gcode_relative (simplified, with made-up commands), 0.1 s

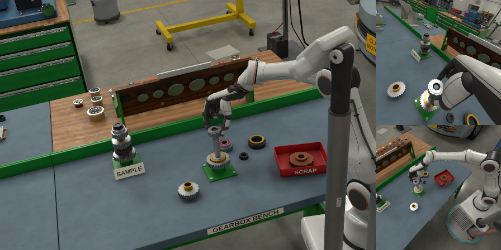R 585 415 209, -22 26 -94, 76 65 0, 31, tips 21 31 176, 22 101 178, 9 64 89, -15 61 79, -31 60 72. Base. Camera -1033 524 1249, 85 0 -53, -8 -99 -12

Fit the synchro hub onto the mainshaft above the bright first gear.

G91 G1 X0.0 Y0.0 Z-10.6 A0.0 B0.0 C0.0 S15.9
